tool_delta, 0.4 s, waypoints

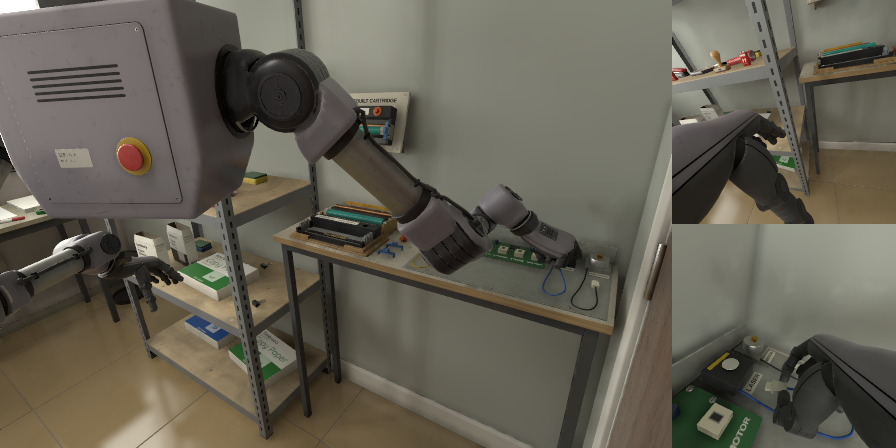R 509 472 812, 29 93 20, 80 -12 -59, 2, tips 15 34 108, 22 58 109, 5 45 62, -12 43 56, -28 40 50. L -464 490 818, 38 92 2, -11 7 -99, 96, tips 15 12 123, 26 -105 124, 5 -106 125, -16 -106 122, -40 -102 103. Base. Camera 503, -2 38 93, 100 7 0

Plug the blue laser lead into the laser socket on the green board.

R518480478483475458498t501508497i499491495m500499501r500499501l500499501 L500500500 B500500500
